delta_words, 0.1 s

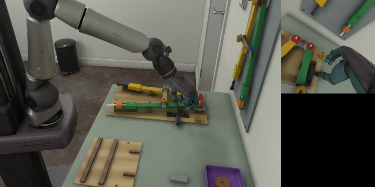R 149 516 719, -1 100 0, 95 1 -31, 28, tips 15 26 125, 24 68 125, 7 69 125, -10 40 66, -22 39 60. Base. Camera 593, 0 54 84, 100 1 0

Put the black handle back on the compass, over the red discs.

R left 12 down 23 near 10 ccw 12 open 1t500500500i500500500m500500500l500500500 B500500500
